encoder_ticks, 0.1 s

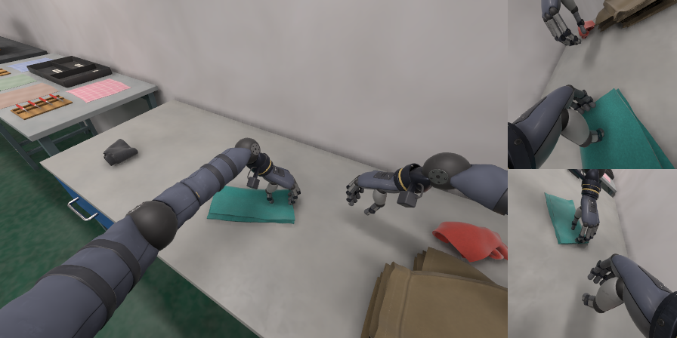R joints 83 72 -94 106 90 -43 -8, 521 -297 903, 0 0 -100, 77 64 0, 29, tips 15 25 124, 21 68 125, 4 69 125, -13 69 122, -28 71 109. L joints 63 -3 -59 42 82 -68 -62, 608 -91 823, 0 -3 -100, 3 100 -3, 46, tips 15 -16 124, 21 -77 125, 4 -78 125, -13 -77 122, -28 -80 109. Torso joints 670. Base. Head 0 42. Camera 134 0 1388, 74 0 -67, 0 -100 0
2989,2868,976,3257,3067,1557,1960,29,15,25,124,21,68,125,4,69,125,-13,69,122,-28,71,109,2770,2019,1380,2522,2982,1273,1348,46,15,-16,124,21,-77,125,4,-78,125,-13,-77,122,-28,-80,109,670,0,0,2048,2048,2525

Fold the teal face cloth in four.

2989,2868,976,3256,3068,1557,1960,29,15,25,124,21,69,125,4,69,125,-13,69,122,-28,71,109,2768,2015,1381,2514,2982,1275,1342,46,15,-16,124,21,-77,125,4,-78,125,-13,-77,122,-27,-80,109,670,0,0,2048,2047,2525
